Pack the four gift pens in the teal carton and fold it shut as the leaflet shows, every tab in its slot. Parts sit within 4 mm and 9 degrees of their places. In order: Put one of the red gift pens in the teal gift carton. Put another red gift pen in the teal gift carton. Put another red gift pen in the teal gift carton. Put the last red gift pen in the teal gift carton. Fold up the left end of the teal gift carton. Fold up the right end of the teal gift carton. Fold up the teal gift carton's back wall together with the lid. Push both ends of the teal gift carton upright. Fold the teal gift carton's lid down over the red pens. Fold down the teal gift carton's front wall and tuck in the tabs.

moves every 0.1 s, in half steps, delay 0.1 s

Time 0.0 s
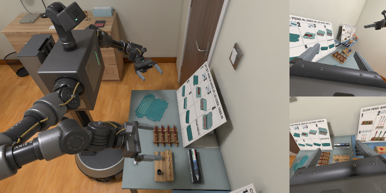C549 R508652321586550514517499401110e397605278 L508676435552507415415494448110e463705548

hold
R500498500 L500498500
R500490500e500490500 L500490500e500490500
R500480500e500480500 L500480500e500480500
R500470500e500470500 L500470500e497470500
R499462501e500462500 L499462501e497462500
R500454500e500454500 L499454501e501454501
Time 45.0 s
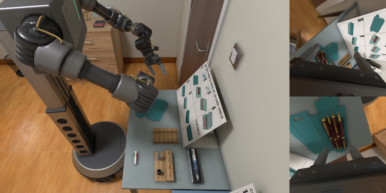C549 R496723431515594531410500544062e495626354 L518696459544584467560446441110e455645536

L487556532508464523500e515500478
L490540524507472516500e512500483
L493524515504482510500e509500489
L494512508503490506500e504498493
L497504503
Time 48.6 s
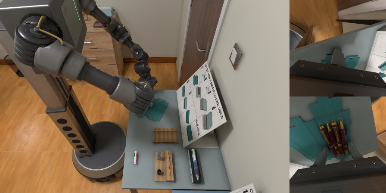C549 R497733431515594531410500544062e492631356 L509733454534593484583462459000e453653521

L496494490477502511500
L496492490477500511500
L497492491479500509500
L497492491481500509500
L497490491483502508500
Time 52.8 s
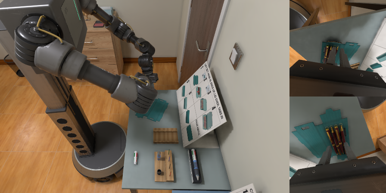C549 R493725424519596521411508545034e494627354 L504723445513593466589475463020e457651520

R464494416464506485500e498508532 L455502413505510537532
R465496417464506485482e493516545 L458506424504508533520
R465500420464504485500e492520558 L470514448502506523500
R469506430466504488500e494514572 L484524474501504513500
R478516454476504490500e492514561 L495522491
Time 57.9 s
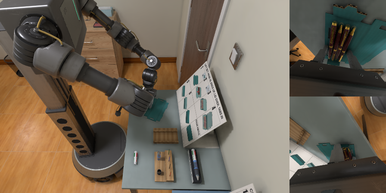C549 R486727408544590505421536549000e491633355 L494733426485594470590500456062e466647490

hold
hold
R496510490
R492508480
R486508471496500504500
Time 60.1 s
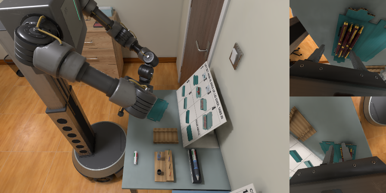C549 R488722403537593506412533532026e494627349 L488727430485594470590500456080e463650498

R534502501497460511509e512468475 L491504503
R534502501496460510500e508474479
R532502502496460510503e505480482
R531500504496460510500e507478490 L499500501
R531500501494460508500e511478500
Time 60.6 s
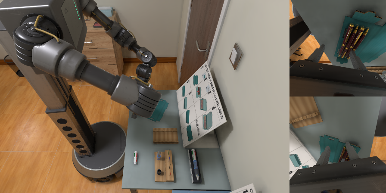C549 R497723404526596514403526499050e497618344 L486728431485594470590500456080e461651500

R532500502493460507500e515474513
R534502501493460507500e510484510
R533502499493462507500e504492507
R533502499493462507500e507492513
R531500501491462505500
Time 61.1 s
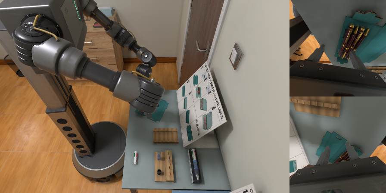C549 R505723404514598515408518465050e499614345 L486728431485594470590500456080e461651500

R533500499491460505500
R533500499490460504500
R535502499490460504500e506496530
R534502498490462504500e505500531
R534502498489462503500e502504531
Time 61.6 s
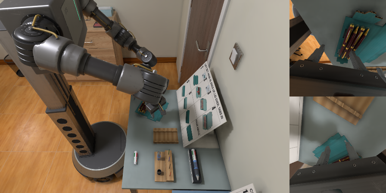C549 R513723404505599511425511435050e502611352 L486728431485594470590500456080e461651500

R534500498490462501500e504504533
R533500499490460501500e503498535
R534504498490462501500e503496541
R533508499490466501500e499506542
R520520500493478501500e492524530
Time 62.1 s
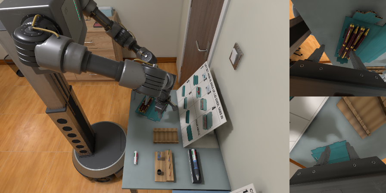C549 R522724403501600503450503413050e503611361 L486728431485594470590500456080e461651500

R507530499497488500500
R500526500499496499500
R499516499
hold
hold
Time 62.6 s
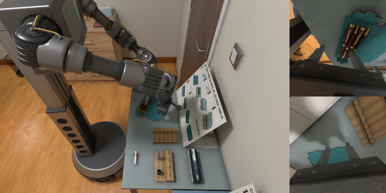C549 R524729403500600500460500408050e501616366 L486728431485594470590500456080e461652500

hold
hold
hold
R499516501 L500508500
R496528501 L500518500
R494530503 L499522501
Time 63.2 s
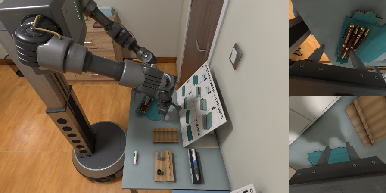C549 R524730403500600500460500408050e501617366 L486728431485594470590500456080e461652500

R494518503 L500518500
R493510504 L499516501
R493506501 L499516501
R494504503
hold
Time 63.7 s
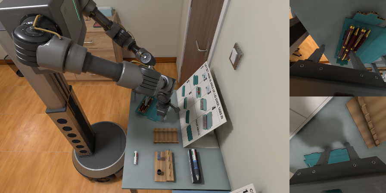C549 R523734404501600500460500408050e499620368 L486730431487594469590498456079e460652500

R494502503504498502500
R494502503508498500500
R494500503511498497500
R494498503511498497500
R494498503511498497500
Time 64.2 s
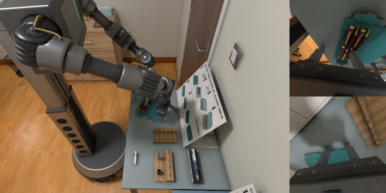C549 R523734403503600504460504409050e499620364 L486730431487594468590497456079e460652501

R494498503513498499500
R494498503511498497500
R494498503511500497500
R494498503507506499500
R496500501504510502500
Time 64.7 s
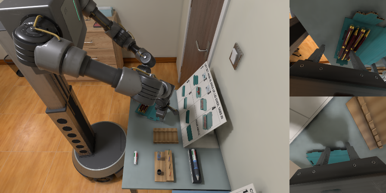C549 R523733404507599512460514410050e499619356 L486730431487594468590497456079e460652501

R496496501501510504500
R496492501500508503500
R494484503501506501500
R493478504
R491472505504502502500
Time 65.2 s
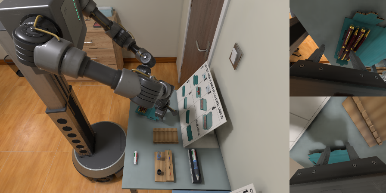C549 R522731403509599513453516413050e499619354 L486730431487594468590497456079e460652501

R489470505507500499500
R489472505510498496500
R489474505513498496500
R489476505516498496500
R487474507519498493500e493484452
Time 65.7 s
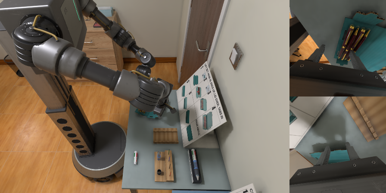C549 R521724404512598519455522414050e499615346 L486730431487594468590497456079e460652501

R483468508521498491500e487488443
R477462511526496489491e479492432
R472462508529496489500e472498424
R467464506530496488482
R462470506531498487500
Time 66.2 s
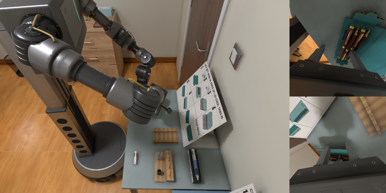C549 R516716406519591537460541418045e495612332 L486730431487594468590497456079e460652501

R460472508530500488485
R450478509526500489500
R445480514520500492492
R445490514513500496500
R457498510
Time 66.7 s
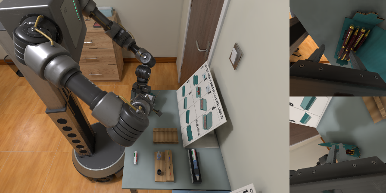C549 R505709408528578555466562429010e485617317 L486730431487594468590497456079e460652501

R489512494
R520526478
R547536466
R559546463e505500509
R566548468
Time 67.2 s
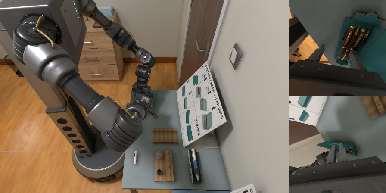C549 R504712406529577558466564431010e482620315 L486730431487594468590497456079e460652501

R560550473
R540546481
R524538488
R514526495
R509516497
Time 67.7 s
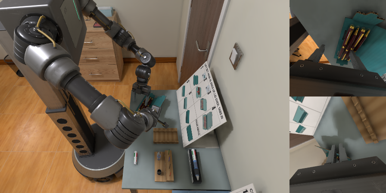C549 R516723400528577558466564431010e483623319 L486730431487594468590497456079e460652501

hold
hold
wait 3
R504502499
hold
hold
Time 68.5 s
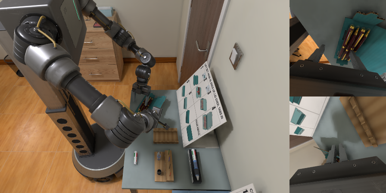C549 R517725399528577558466564431010e483624320 L486730431487594468590497456079e460652501

R503502500
hold
hold
hold
R503502500
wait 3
L500498500
L504484499504498502495
L517482492507496490500
L526486486510496479488
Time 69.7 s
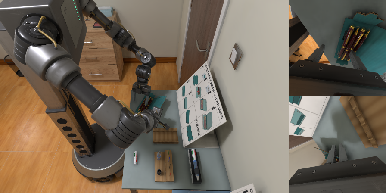C549 R517725399528577558466564431010e483624320 L486729431487594469590498456080e460652500

L531494484512496472500
L534498484512494469500
L527508488509496475500
L517516492506496483500
L510520496503498492500
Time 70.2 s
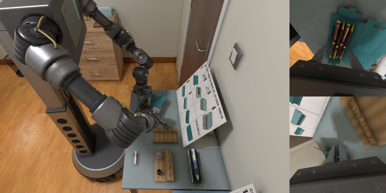C549 R517725399528577558466564431010e483624320 L493728427508597478590483459068e460652499

R499500501 L503520500502500496503
R491494503 L500516500503502503500
R486490505 L500512500504502510500
R484486507 L499514501507502513496
R483484508 L497514500507502513500
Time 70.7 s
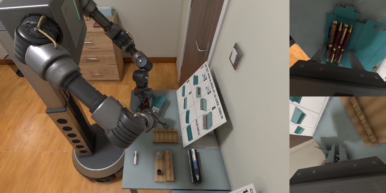C549 R516724400528577558466564431010e483624320 L495731427509598480589484458070e461652496

R476482512 L499516501507502513500
R469480516 L497518500507502516500
R464480518 L496520501507502516500
R463484519 L496520501505502514500
R466488519e501498499 L494518503504502510500
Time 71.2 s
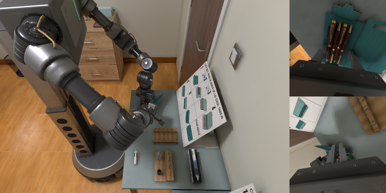C549 R510719403529577557466564431010e482622317 L495733426498599486590495457068e465648487

R471492516
R483496511 L493516501501502504497
hold
R499500501
hold
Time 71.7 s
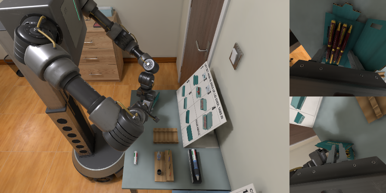C549 R504717406529577557466564431010e482622317 L495733426496599488590499456068e466647484

hold
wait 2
R516506493
R531512487
R543520481
R544524480 L494514503499500501503
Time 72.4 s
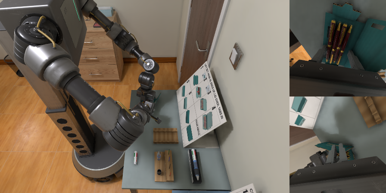C549 R507719404529577558466564431010e482622317 L495733426495599488590499456067e466646484

R539520482494500503500 L494510503496500496500
R531514487490500504500 L494504503493498490500
R523504492489500505500 L496498501490498487500
R514500495489500505500 L496490504489498483496
R509498497 L496472504488496479500
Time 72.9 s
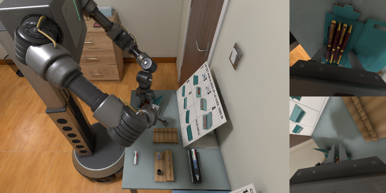C549 R515722401526581553464559428010e485621320 L495732426502599484590492457069e464649489

L496458504486496471494
L491468505488496467500
L486488508488498464487
L481500509490498463500
R499502499500500500518 L481500509490498463487
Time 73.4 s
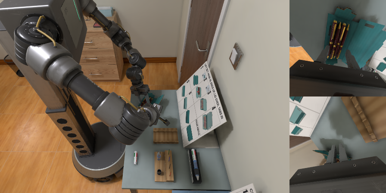C549 R516722400525582551464557426010e486620321 L493726428527593475585465461051e456655506

R497506494 L481500509490496463500
R493510487500500500533 L481502509490496463486
R492512486 L480502511491498462500
R492512486 L481500512491498462486
R496508490 L484500512491498464500
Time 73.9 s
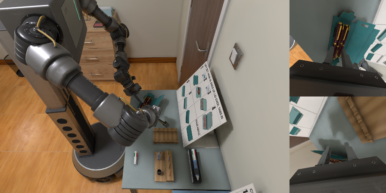C549 R515724398525582551464557426044e485621320 L488727430555578469571437467018e454653518

R497504494 L488500511491498467488
L500510506495498477500e484518474
L509518497497498489500e476520484
L510516496e476518492
L504510496e482512498
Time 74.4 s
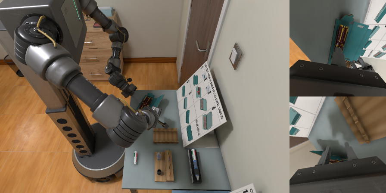C549 R514724397525582551464557426044e484621320 L487729431568565467558424471000e453655513

hold
hold
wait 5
R497498500
R496498501
hold
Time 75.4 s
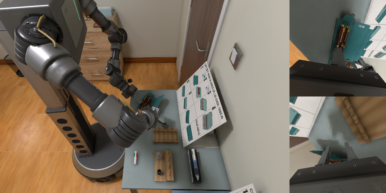C549 R514724397525582551464557426044e484621320 L488729431569565467558424471000e451657513

hold
hold
L500508500
R499500501500500500505 L500516500500502500500
R486496505 L500518500
R471490511500502500508 L501514499
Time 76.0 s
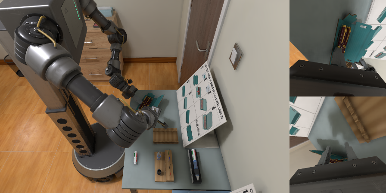C549 R513724397525582551464557426044e484621320 L488731431568565466558424471000e450657513

R460488513e497498494 L500510500
R457490516
R457498519
R457500522 L500510500501500501500
R457500522
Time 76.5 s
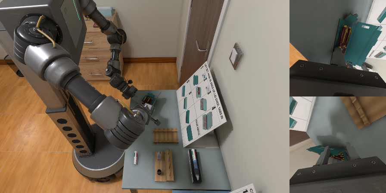C549 R504722401526582551463557427052e483622318 L488732431569564466557423472000e450658512

R456500523
R456504523
R456508523
R460512522
R463514519
